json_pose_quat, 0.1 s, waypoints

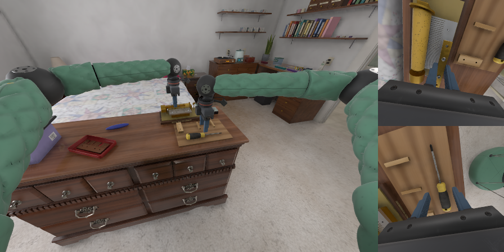R 663 -137 79, 0 0 -100, -99 -12 0, 54. L 856 7 117, -1 1 -100, -99 -14 1, 17. Base. Head -6 35. Camera 144 -10 461, 81 -8 -58, -10 -100 0
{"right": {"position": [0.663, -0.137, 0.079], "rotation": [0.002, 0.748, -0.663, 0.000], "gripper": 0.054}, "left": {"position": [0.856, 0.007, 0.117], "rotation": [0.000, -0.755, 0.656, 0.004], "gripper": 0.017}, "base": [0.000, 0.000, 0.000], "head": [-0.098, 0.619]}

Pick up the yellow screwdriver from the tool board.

{"right": {"rotation": [-0.001, 0.751, -0.661, 0.001]}, "left": {"position": [0.859, -0.023, 0.105], "rotation": [-0.002, -0.755, 0.656, -0.003], "gripper": 0.000}, "head": [-0.089, 0.617]}
